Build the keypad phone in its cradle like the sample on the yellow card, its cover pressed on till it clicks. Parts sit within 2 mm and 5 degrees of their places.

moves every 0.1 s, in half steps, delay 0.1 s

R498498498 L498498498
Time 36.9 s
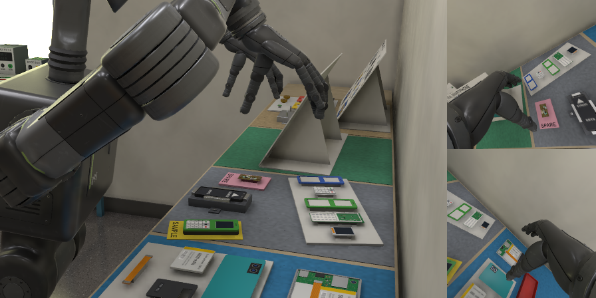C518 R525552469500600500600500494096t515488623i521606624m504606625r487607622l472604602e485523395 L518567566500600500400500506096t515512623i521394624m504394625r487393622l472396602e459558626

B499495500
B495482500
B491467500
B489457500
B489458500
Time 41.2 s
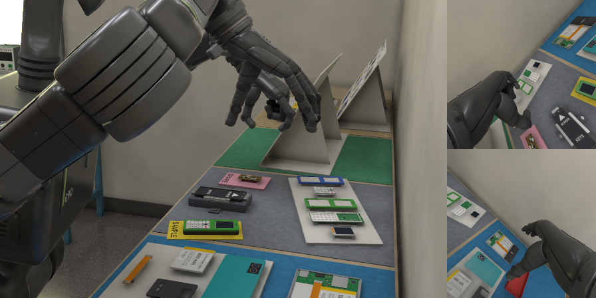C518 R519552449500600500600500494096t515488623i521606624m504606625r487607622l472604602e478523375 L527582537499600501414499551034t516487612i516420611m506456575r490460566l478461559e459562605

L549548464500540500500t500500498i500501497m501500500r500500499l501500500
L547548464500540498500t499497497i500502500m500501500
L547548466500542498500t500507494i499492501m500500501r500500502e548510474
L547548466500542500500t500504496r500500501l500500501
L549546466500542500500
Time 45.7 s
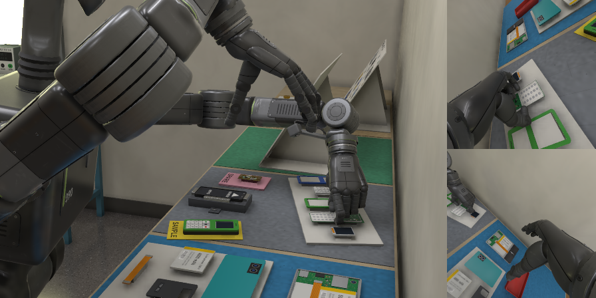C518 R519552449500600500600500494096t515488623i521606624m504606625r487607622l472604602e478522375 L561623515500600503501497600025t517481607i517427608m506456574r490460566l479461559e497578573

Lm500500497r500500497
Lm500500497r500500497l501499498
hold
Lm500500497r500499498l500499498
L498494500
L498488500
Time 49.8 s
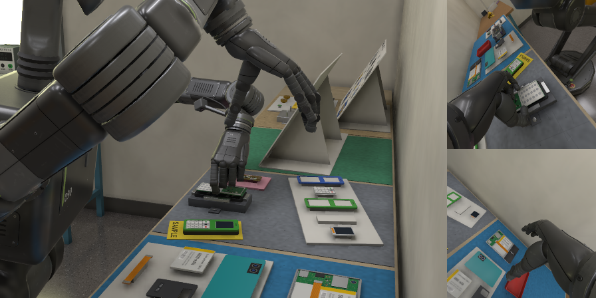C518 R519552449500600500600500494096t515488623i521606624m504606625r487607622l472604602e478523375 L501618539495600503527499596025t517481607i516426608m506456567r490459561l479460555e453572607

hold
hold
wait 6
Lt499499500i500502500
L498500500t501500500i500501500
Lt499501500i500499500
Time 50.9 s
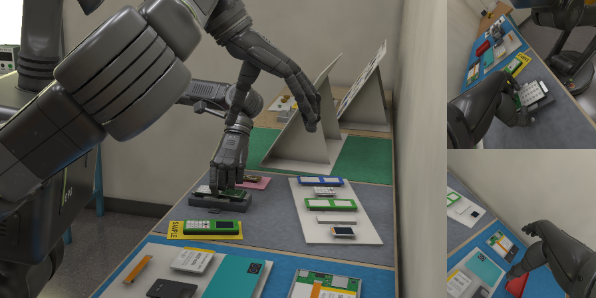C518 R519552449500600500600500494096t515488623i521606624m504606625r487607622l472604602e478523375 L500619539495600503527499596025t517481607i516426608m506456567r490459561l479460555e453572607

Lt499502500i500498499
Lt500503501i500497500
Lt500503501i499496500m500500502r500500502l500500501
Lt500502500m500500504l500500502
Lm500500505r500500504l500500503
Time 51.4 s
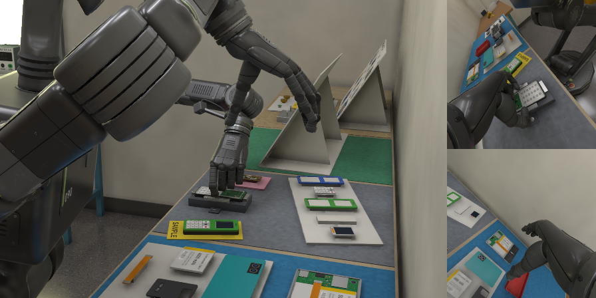C518 R519552449500600500600500494096t515488623i521606624m504606625r487607622l472604602e478523375 L500619539495600503527499596029t516483607i516424608m506456568r490459561l479460555e452572607

Li500499500m500500504r500500502l500500502
Lm500500503r500500502l500500502
Lr500500502
hold
Ll500501501
hold
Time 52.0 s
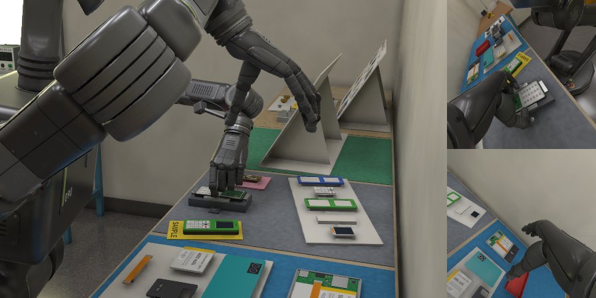C518 R519552449500600500600500494096t515488623i521606624m504606625r487607622l472604602e478523375 L500619539495600503527499596031t516484607i516422608m506456574r490460566l478461559e452572607

hold
L498486498500496498500t500499500i500501500l501500501
L501474494500494498500t500497499i500503499m500500498r500500498l501500499
L517462485500492498500t500499500i500501500m500500501r499500500l501500500
L536462472500492498500t500497499i500503499m500500499r500500499l500500499e541498487
L563472457500492498500t501500500i500501500m500500501r500500501l500500501
L579488446500492498500
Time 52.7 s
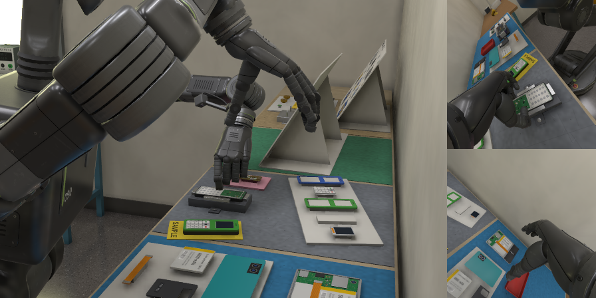C518 R519552449500600500600500494096t515488623i521606624m504606625r487607622l472604602e478523375 L502614537496600503523498597028t516482607i516423607m506456573r490460565l479461559e455571606

L589498437500490498500t500501500m500500501
L589500437501490496500
L589498437499492496500
L589498437499492496500e578504441
L591500438500490498500
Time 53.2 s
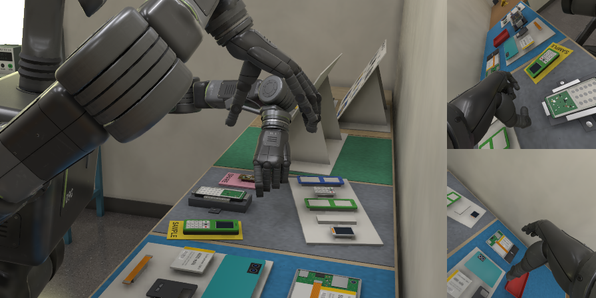C518 R519552449500600500600500494096t515488623i521606624m504606625r487607622l472604602e478523375 L525613523497600503515498599027t516482606i516424607m506456574r490460566l479461560e476575595

L589500437501490496500
L589502437501492496500
L589502437501492496500
L582502442501492496500
L572506450499490496500e547494434
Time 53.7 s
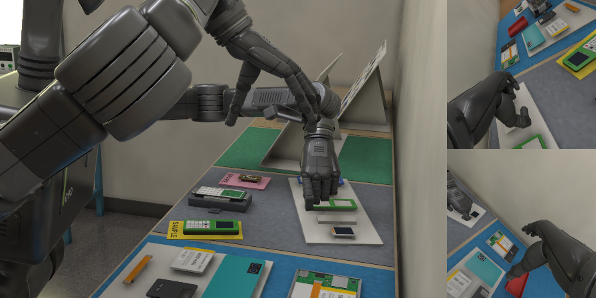C518 R519552449500600500600500494096t515488623i521606624m504606625r487607622l472604602e478522375 L547613508498600503508497600027t516482606i516424607m506456574r490460566l479461560e494576577

L558512460499490496500
L544518472501492496500
L528518481
L514512490500498498500
L505506495
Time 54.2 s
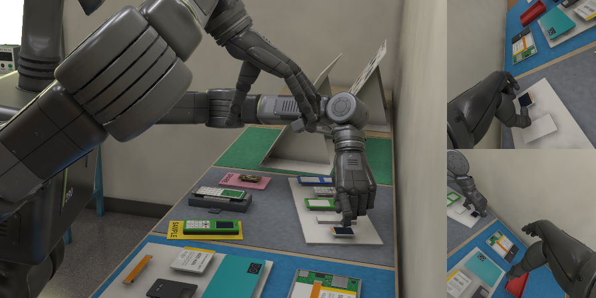C518 R519552449500600500600500494096t515488623i521606624m504606625r487607622l472604602e478522375 L561617498500600503501497600027t516482606i516424607m506456574r490460566l479461560e502576565

hold
hold
hold
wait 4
L500514502
L500528502
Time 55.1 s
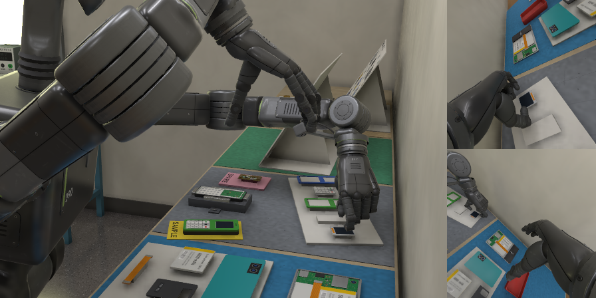C518 R519552449500600500600500494096t515488623i521606624m504606625r487607622l472604602e478522375 L562618498500600503501497600027t516482606i516424607m506456574r490460566l479461560e503576564

L500530502
L498518500
L498508500
hold
hold
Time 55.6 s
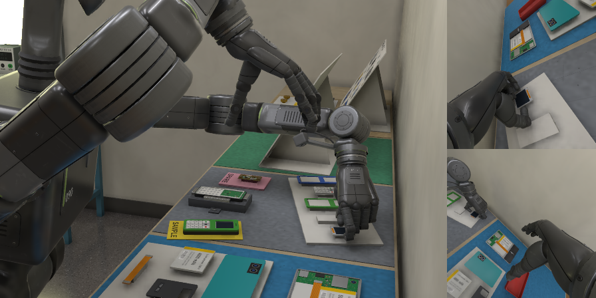C518 R519552449500600500600500494096t515488623i521606624m504606625r487607622l472604602e478522375 L562623498500600503501497600027t516482606i516424607m506456574r490460566l479461560e502579564

hold
Lt501495500i501505500
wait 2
Lt500498500i500505500
hold
Lt500503500i499500500
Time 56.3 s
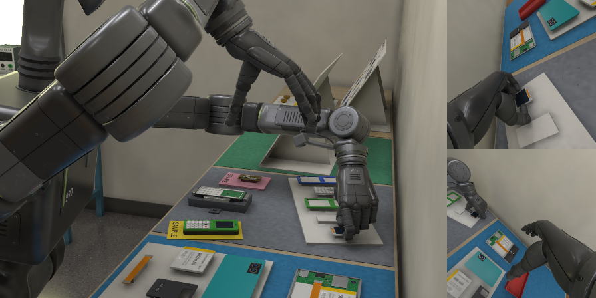C518 R519552449500600500600500494096t515488623i521606624m504606625r487607622l472604602e478522375 L563623498500600503501497600020t517478606i517430607m506456574r490460566l479461560e502579564

Lt500500499i500501499m500500499r500500499l500500499
Lm500500497r500500497l500500497
Lt500497499i501503499
Lt500498500m500500497r500500497
Lm500500497r500500497l501499498
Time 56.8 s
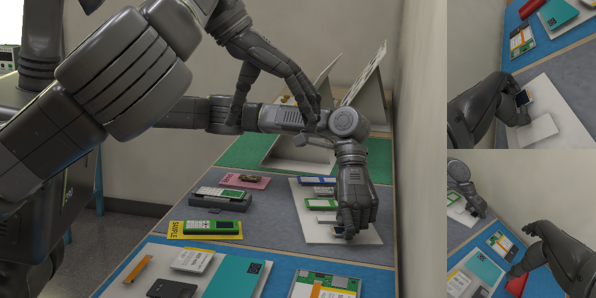C518 R519552449500600500600500494096t515488623i521606624m504606625r487607622l472604602e478522375 L563623498500600503501497600020t517478606i517431607m506456572r490460564l478461557e502579564

Lm500500497
Lm500500497r500499498l500499498
hold
hold
L498492500
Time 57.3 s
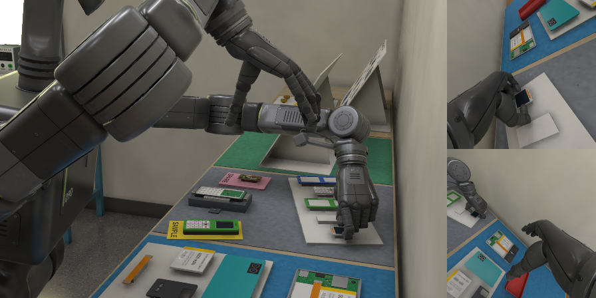C518 R519552449500600500600500494096t515488623i521606624m504606625r487607622l472604602e478522375 L563623498500600503501497600020t517478606i518431607m506456567r490459560l478459555e502579564

L498484500
L498472500
L496466501
L489458506500502500500
L479454514500504500500
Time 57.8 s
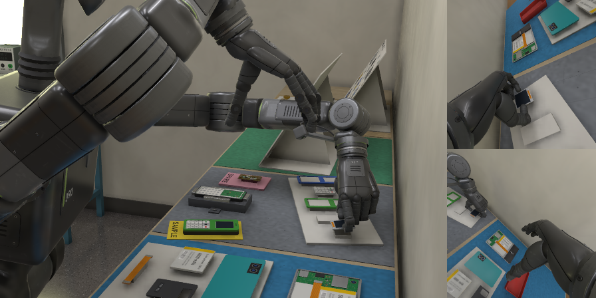C518 R519552449500600500600500494096t515488623i521606624m504606625r487607622l472604602e478522375 L562618498500600503501497600020t517478606i518431607m506456567r490459560l478459555e502577564

L455462532500508500500e477484545
L432478550500510500500e461492568
L413492563500512500500e446500581
L408498568500512502500e438504582
L406502568500512502500
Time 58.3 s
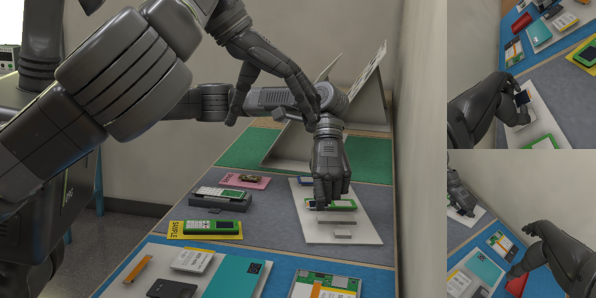C518 R519552449500600500600500494096t515488623i521606624m504606625r487607622l472604602e478522375 L548612509501600503509497600020t517478606i518431607m506456567r490459560l478459554e495575576

L408502566500512502500
L406502566500512500500
L408502566500512500500
L413502563500512502500
L420500556500512502500
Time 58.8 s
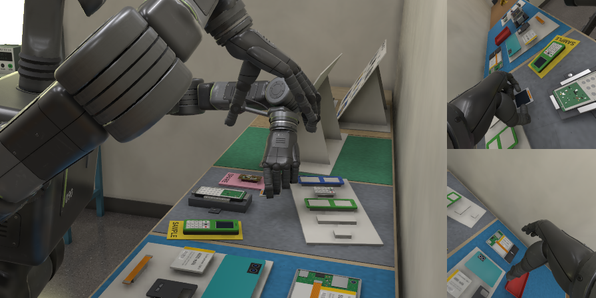C518 R519552449500600500600500494096t515488623i521606624m504606625r487607622l472604602e478523375 L526613525501600502518497598020t517478606i518431607m506456567r490459560l478459554e477575594

L435500545500512502500
L446500537502512500500
L465500524502510500500
L477500514
L489498506
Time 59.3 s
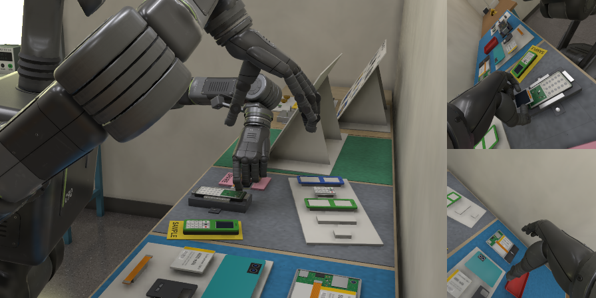C518 R519552449500600500600500494096t515488623i521606624m504606625r487607622l472604602e478523375 L513614535501600502527497596020t517478606i518431607m506456567r490459560l478459554e463574603

L496498501500500502500
hold
hold
hold
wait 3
L484504501502498509500e498494502
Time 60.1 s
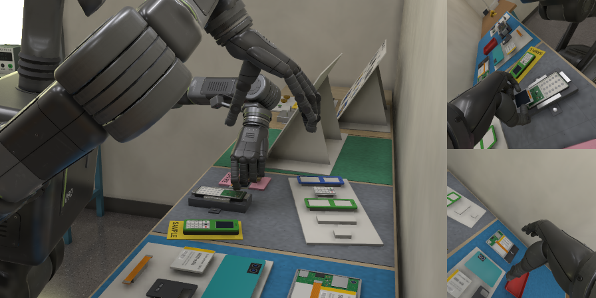C518 R519552449500600500600500494096t515488623i521606624m504606625r487607622l472604602e478523375 L512614536500600502527498596020t517478606i518431607m506456567r490459560l478459554e462574603

L471512505505496515500
L470518507505496517500
L481518503504498513500
L492514500
L496508497
